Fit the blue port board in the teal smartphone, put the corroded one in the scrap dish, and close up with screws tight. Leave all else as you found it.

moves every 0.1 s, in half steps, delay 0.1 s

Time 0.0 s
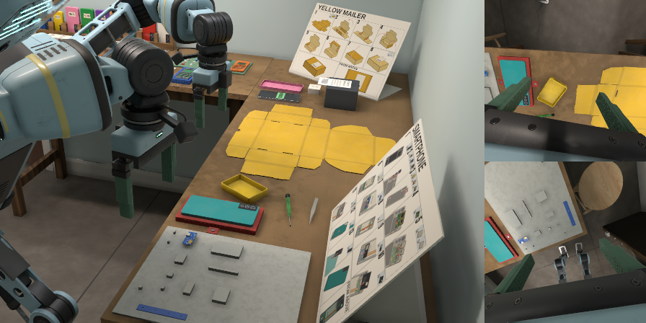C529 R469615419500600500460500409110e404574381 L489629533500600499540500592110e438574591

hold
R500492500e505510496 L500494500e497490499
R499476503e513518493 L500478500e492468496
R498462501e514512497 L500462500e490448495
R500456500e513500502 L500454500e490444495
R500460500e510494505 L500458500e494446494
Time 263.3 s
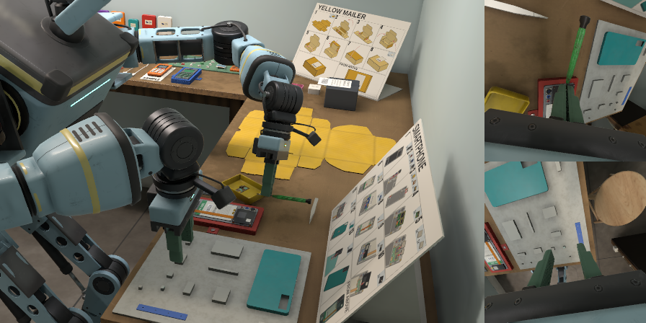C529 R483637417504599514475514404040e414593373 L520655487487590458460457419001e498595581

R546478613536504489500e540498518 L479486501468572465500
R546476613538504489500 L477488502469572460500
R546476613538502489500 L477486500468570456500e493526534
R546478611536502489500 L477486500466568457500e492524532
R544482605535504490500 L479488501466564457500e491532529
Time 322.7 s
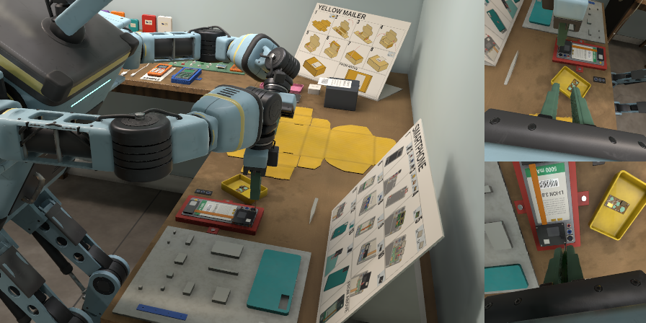C529 R516656487500600500524500597008e465597429 L520643527478570433405500531020e481609623

R500502500500614500500
R500502500501614502500
R500500500501604502500e502492506
R500494500500564500500
R500486500500516500500
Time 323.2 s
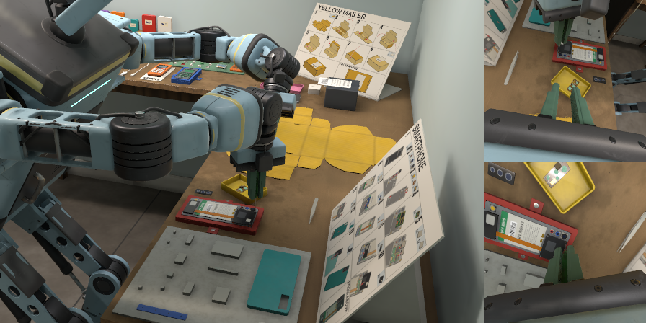C529 R516656487500600500596500528008e465596430 L520643527478570433405500531020e481609623

R500486500500456500500
R500494500500410500500
R500500500500390500500
R500500500500388500500
R499500498498388501500
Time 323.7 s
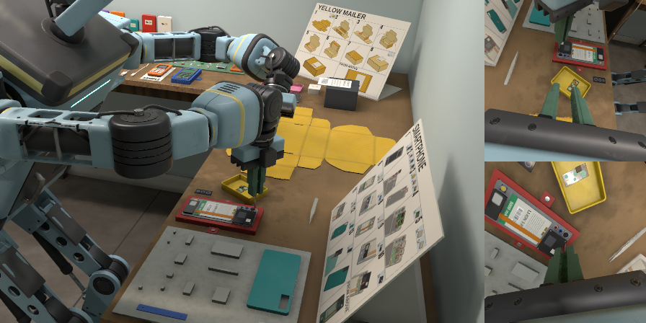C529 R516654487500600500574500568008e465595430 L520643527478570433405500531020e481609623

R499500498497386499500
R500500500500386500500
R499500498500388500500
R499500498500388500500
R499500498500386500500
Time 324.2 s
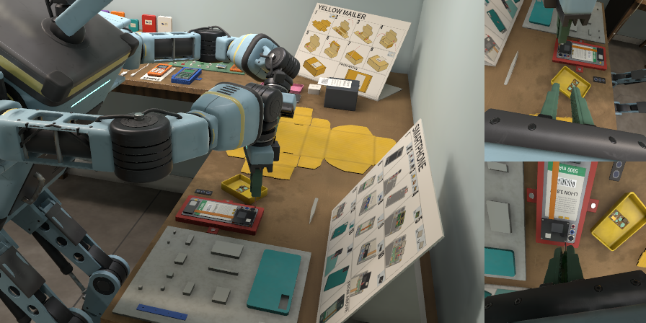C529 R515654487500600500476500597008e465597429 L520643527478570433405500531020e481609623

R500500500500388500500
R500500500500388500500e500496500
R502500499498386501500
R502500499497386499500
R501500502500386500500
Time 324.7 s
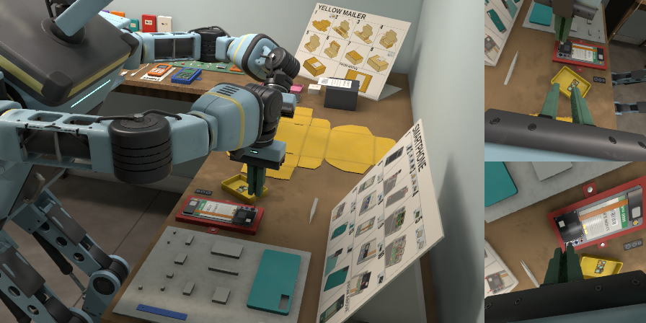C529 R516654486500600500401500515008e465597429 L520643527478570433405500531020e481609623

R502500499500386500500
R502500499500388500500
R502500499498388501500
R501500502498388501500
R501500502500388500500
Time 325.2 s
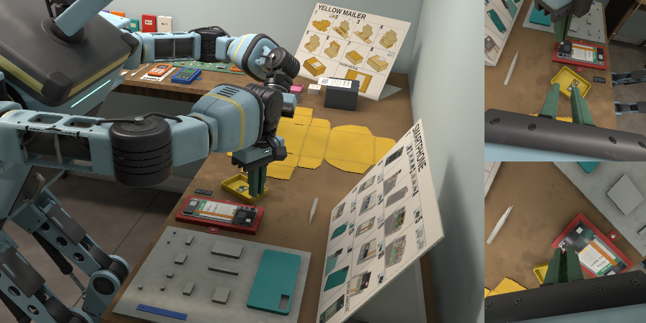C529 R516654486500600500431500428008e465598429 L520643527478570433405500531020e481609623

R501500502500394500500
R500500500500434500500
R500500500500478500500
R500500500500496500500
R500500500
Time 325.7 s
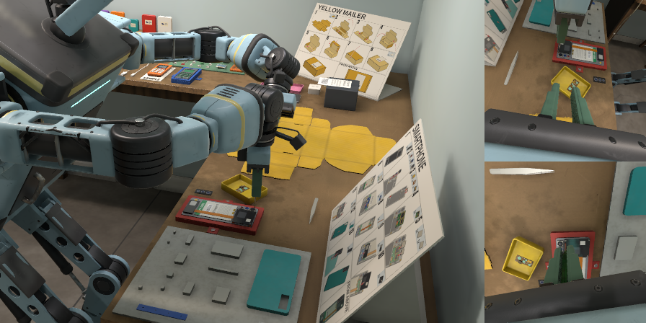C529 R516654487500600500496500400008e465599429 L520643527478570433405500531020e481609623

hold
R500502500
R500508500
R499516498500506500500
R501512497500540500500
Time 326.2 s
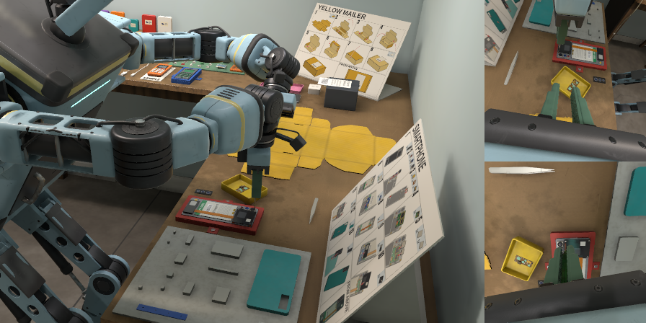C529 R516655487500600500496500400008e465599429 L520643527478570433405500531020e481609623

R502504499500574500500
R500502500500588500500e501492502
R498502501500592500500
R498502501502592499500
R497500499502586499500
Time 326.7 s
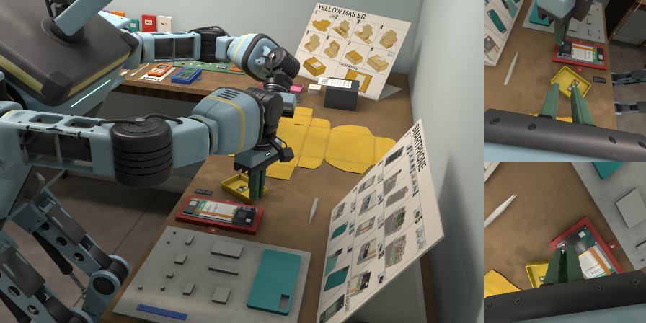C529 R516656486500600500431500428008e465599429 L520643527478570433405500531020e481609623

R499494498500554500500
R500486500500512500500
R501486502500460500500
R502494499500420500500
R503500501500404500500
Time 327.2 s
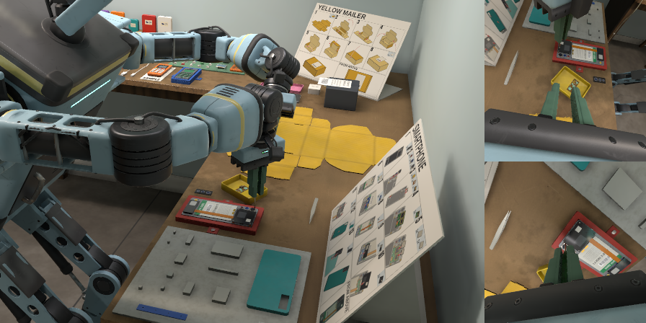C529 R516654486500600500424500435008e465598429 L520643527478570433405500531020e481609623

R501500502498402501500
R501500502498402501500
R501500502500408500500
R500500500500442500500
hold
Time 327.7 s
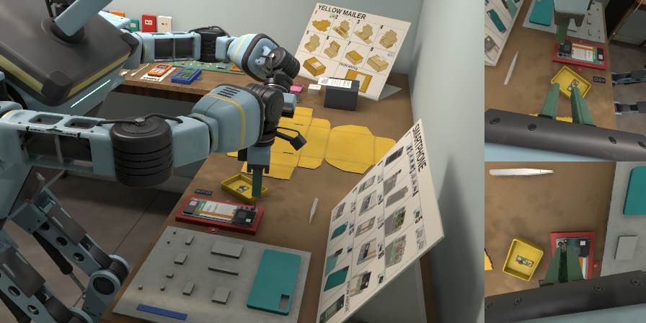C529 R516654487500600500500500400008e465599429 L520643527478570433405500531020e481609623

hold
hold
R500510500500500500500
R500516500500508500500
R500512500500546500500
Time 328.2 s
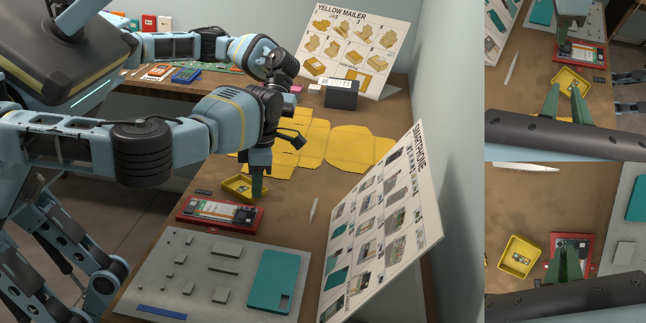C529 R516655486500600500503500400008e465599429 L520643527478570433405500531020e481609623

R499504498500588500500
R499502498500608500500
R499502498502612499500e499492496
R497502499502612499500
R498502501500612500500
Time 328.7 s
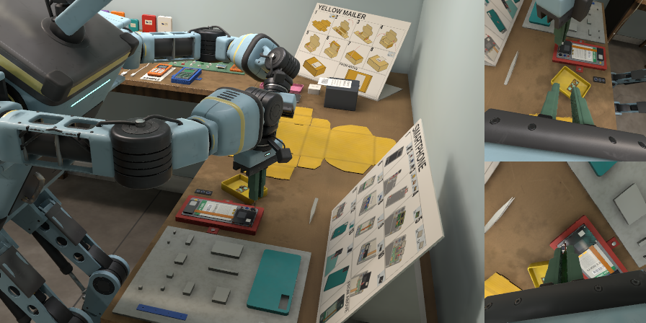C529 R516656486500600500426500433008e465599429 L520643527478570433405500531020e481609623

R498502501501612502500
R498502501501612502500
R498502501502612499500
R498502501500612500500
R498502501500612500500
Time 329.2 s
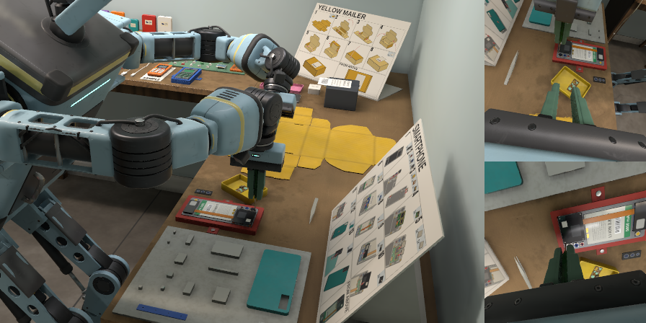C529 R516656486500600500405500533008e465599429 L520643527478570433405500531020e481609623

R498502501500612500500
R500502500502612499500
R500502500502610499500
R501502502500612500500e501494504
R501502502501612502500
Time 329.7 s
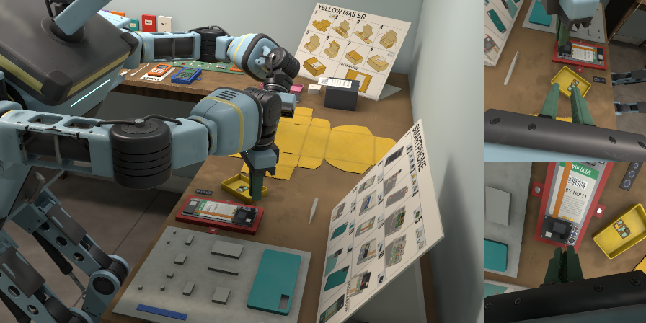C529 R515656486500600500482500598008e465599429 L520643527478570433405500531020e481609623

R501502502500612500500
R500502500500612500500
R500502500500612500500
R502500499502604499500
R503494501500564500500
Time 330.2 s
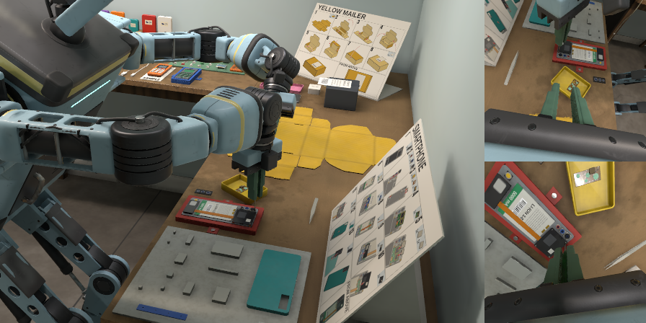C529 R516656487500600500577500564008e465598429 L520643527478570433405500531020e481609623

R500486500500522500500
R498486501
R500494500
hold
hold
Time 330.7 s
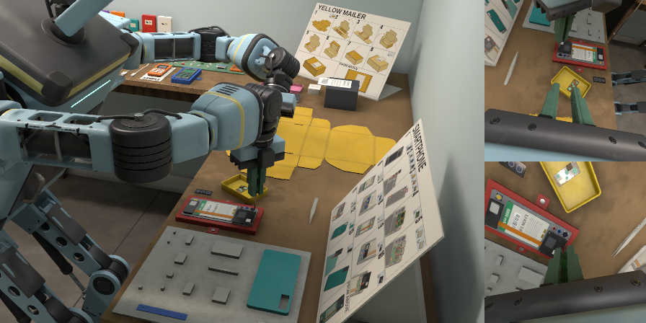C529 R516654487500600500587500549008e465597429 L520643527478570433405500531020e481609623

R499500496500454500500
R497500492500406500500e497494491
R497500484500390500500
R495500480498388501500
R494500477498388501500
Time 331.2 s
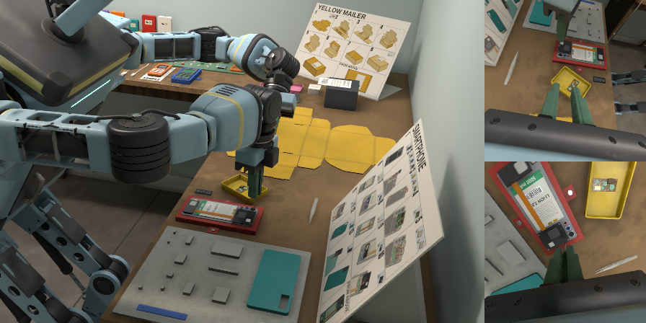C529 R515654484500600500539500592008e465596428 L520643527478570433405500531020e481609623

R493498475500388500500
R494500472500388500500
R494500472500390500500
R495500474498390501500
R496500478498388501500
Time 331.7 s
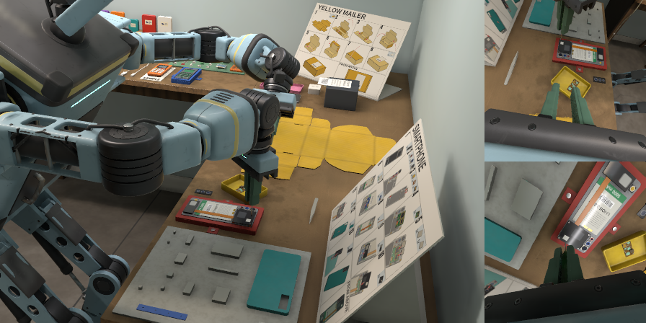C529 R513654477500600500439500579008e463598421 L520643527478570433405500531020e481609623

R497500484500388500500
R499500490500388500500
R501500496500388500500
R502500499498388501500
R502500499498390501500e501492504
